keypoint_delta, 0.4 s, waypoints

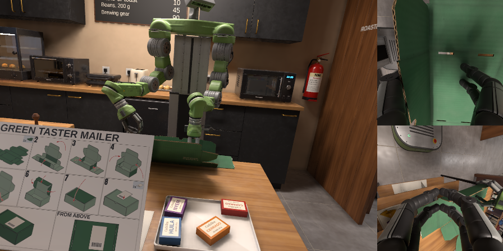R -238 387 1157, 57 82 -5, 82 -57 -3, 0, tips 19 -8 146, 18 5 146, -18 5 146, -18 -8 146. L 54 445 1068, 0 100 4, -5 4 -100, 78, tips 19 47 146, 18 -46 147, -18 -46 147, -18 50 146. Base. Camera 1243, 2 28 96, 100 -8 0

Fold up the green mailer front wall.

R520521512503498506503498506t500503499i500496498m500497499r500504498 L499503472504509575503472536t500491500i500509500m500510500r500486501 B500500500
